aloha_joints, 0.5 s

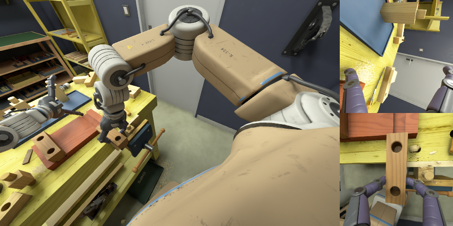R joints 108 9 -104 100 -62 3 -103, 411 -33 953, 19 24 -95, 27 -94 -19, 38, tips 0 -28 145, 0 27 146. L joints 73 10 -77 46 -11 -4 -99, 723 45 1002, 78 -54 -31, 35 -3 94, 126, tips 0 102 126, 0 -98 133. Torso joints 497. Base. Head -40 48. Camera 84 -50 1364, 51 -43 -74, -64 -77 0
[1.281, 0.175, -1.349, 0.795, -0.200, -0.066, -1.726, 1.00, 0.000, 0.102, 0.126, 0.000, -0.098, 0.133, 1.878, 0.160, -1.820, 1.738, -1.080, 0.045, -1.792, 0.30, 0.000, -0.028, 0.145, 0.000, 0.027, 0.146, 0.497, 0.000, 0.000, 0.000, -0.697, 0.836]

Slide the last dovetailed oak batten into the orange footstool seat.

[1.281, 0.175, -1.349, 0.792, -0.200, -0.064, -1.726, 1.00, 0.000, 0.102, 0.126, 0.000, -0.103, 0.128, 1.874, 0.160, -1.821, 1.710, -1.066, 0.044, -1.817, 0.19, 0.000, -0.003, 0.137, 0.000, -0.012, 0.126, 0.497, 0.000, 0.000, 0.000, -0.696, 0.836]
